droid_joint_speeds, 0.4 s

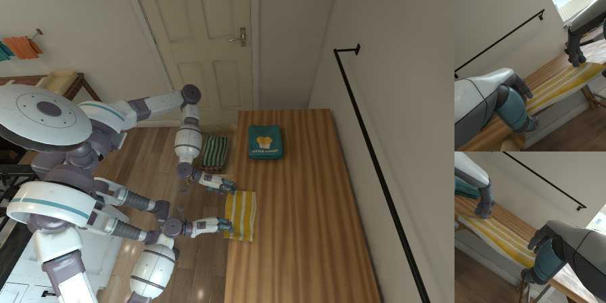R joints 68 54 -82 134 -20 -71 87, 593 -107 811, 49 7 -87, 86 10 49, 52, tips 21 22 153, 30 95 155, 6 94 155. L joints 90 50 -107 133 -19 -79 101, 593 87 811, 50 -6 -86, -86 10 -51, 52, tips 21 -22 153, 30 -94 154, 6 -95 154. Torso joints 433. Base. Camera 764 -411 1886, -14 57 -81, 99 8 -12

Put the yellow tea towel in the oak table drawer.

[-0.25, -0.03, -0.07, -0.16, -0.88, 0.05, 0.37, 0.55, 0.000, 0.000, 0.000, 0.000, 0.002, 0.000, 0.000, 0.004, 0.000, -0.20, -0.05, -0.15, -0.17, -0.82, -0.14, 0.26, 0.54, -0.001, 0.002, 0.000, 0.000, -0.003, 0.000, 0.000, -0.004, 0.000, -0.001, 0.000, 0.000, 0.000]
